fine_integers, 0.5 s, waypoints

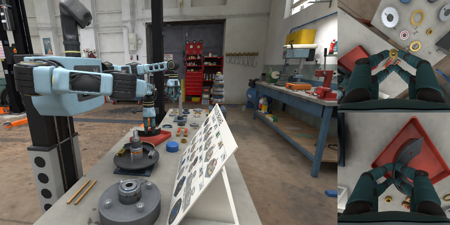R 340 149 917, 0 0 -100, -37 93 0, 0, tips 19 -7 130, 19 8 130, -19 8 130, -19 -7 130. L 433 449 1040, 0 0 -100, 81 58 0, 13, tips 19 14 131, 19 -15 131, -19 -5 130, -19 5 130. Base. Camera 584 -749 1258, -15 96 -25, 99 15 -1
34040,14940,91736,5939,-30835,59,0,1873,-696,12962,1857,849,13042,-1857,850,12987,-1857,-712,12985,43323,44926,103968,14342,27922,-60,1300,1853,1397,13052,1857,-1523,13072,-1857,-518,13005,-1857,549,13031,0,0,0

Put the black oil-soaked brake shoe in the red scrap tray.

34096,14809,88840,6084,-30866,-8,0,1856,1524,11636,1857,-2651,10442,-1857,-2519,10635,-1857,2488,10685,43328,44939,103964,14342,27922,-55,0,1853,242,12613,1857,388,12263,-1857,1134,12043,-1857,-1197,12068,5,-1,1
